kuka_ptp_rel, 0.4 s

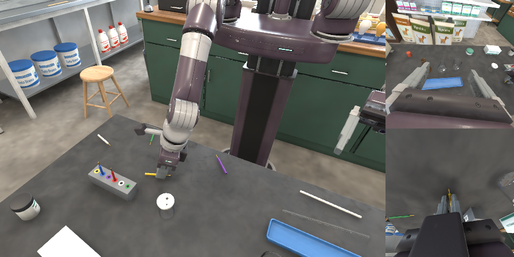R joints -12 79 11 46 -26 42 -85, 605 -138 16, 13 -27 -95, 89 45 -1, 11. L joints 25 9 61 83 -52 -41 -158, 560 294 249, 85 -17 -49, -22 -98 -4, 94. Torso joints 835. Camera 941 133 542, -68 -34 -65, -46 89 1

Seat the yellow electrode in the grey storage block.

R: PTP_REL {A1 -6.14, A2 1.71, A3 3.21, A4 -2.82, A5 -20.03, A6 5.86, A7 20.69}
L: PTP_REL {A1 -0.02, A2 0.08, A3 -0.03, A4 -0.08, A5 0.00, A6 0.04, A7 0.03}
